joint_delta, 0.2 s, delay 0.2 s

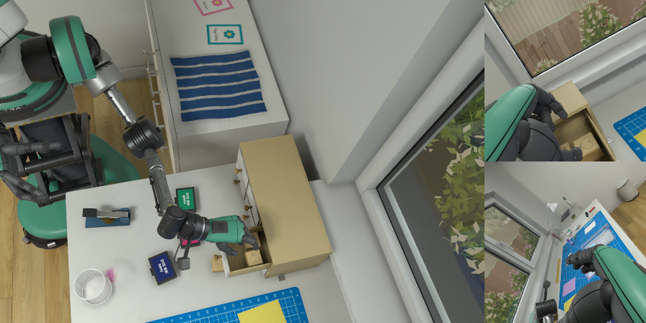R joints 125 34 -92 136 -154 73 6, 454 94 422, 44 90 -6, 89 -44 -8, 96, tips 15 -12 123, 21 106 124, 4 106 125, -13 107 122, -28 104 102. L joints 63 20 -12 65 -35 -83 74, 706 477 188, 32 39 -86, -16 -87 -46, 28, tips 15 -17 124, 15 -77 126, 6 -43 73, -10 -41 64, -21 -40 57. Torso joints 180. Camera 951 280 1224, -42 24 -88, 36 93 9

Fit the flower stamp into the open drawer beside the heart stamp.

R501500501500501501500500 L410544513681628525348507t500505500i500496500m500500501r500500502l500500502
